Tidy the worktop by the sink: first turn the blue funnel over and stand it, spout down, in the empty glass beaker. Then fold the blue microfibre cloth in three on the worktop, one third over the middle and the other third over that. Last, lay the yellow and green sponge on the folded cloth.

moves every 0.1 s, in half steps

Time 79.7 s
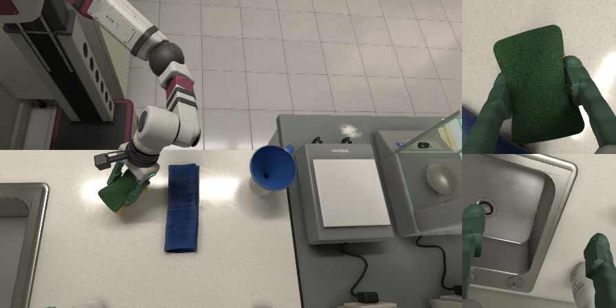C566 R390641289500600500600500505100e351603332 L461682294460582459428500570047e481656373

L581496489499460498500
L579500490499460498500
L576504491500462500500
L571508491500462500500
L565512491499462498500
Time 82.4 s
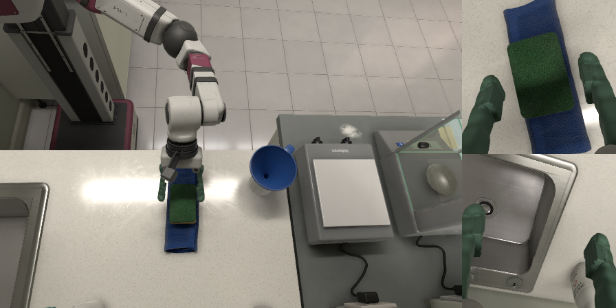C566 R390641289500600500600500505100e351603332 L494679293501581442400500498080e489648383

L460432560
L462452553
L473468536
L485484518
hold
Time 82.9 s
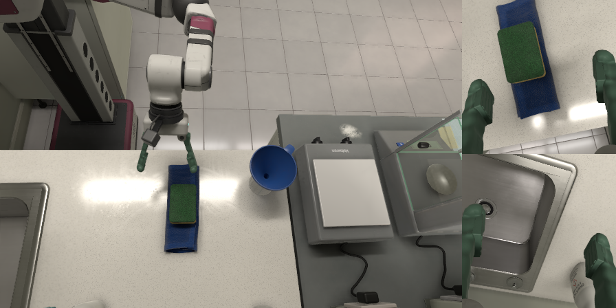C566 R389640290500600500600500506100e351603332 L486667305502581442400500498100e494634394

hold
hold
L500500500
hold
hold
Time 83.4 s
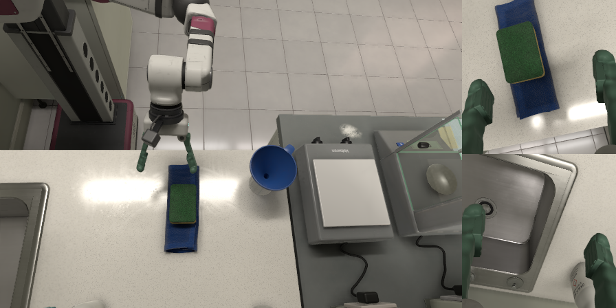C566 R390641289500600500600500505100e351603332 L486668305501582442400500498100e494634394

hold
hold
hold
hold
hold
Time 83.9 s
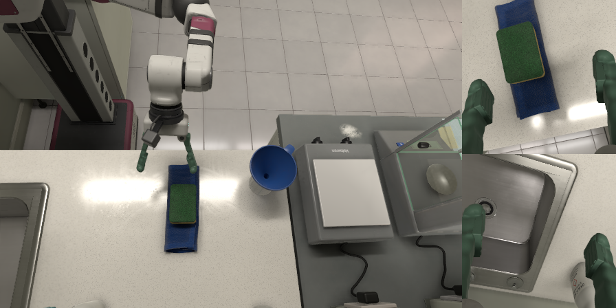C566 R390641289500600500600500505100e351603332 L486668305501582442400500498100e494634394

hold
hold
hold
hold
hold
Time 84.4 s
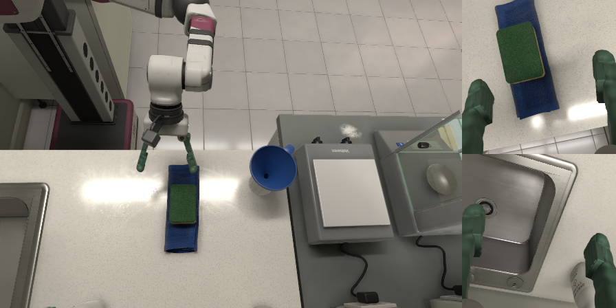C566 R390641289500600500600500505100e351603332 L486668305501582442400500498100e494634394

done
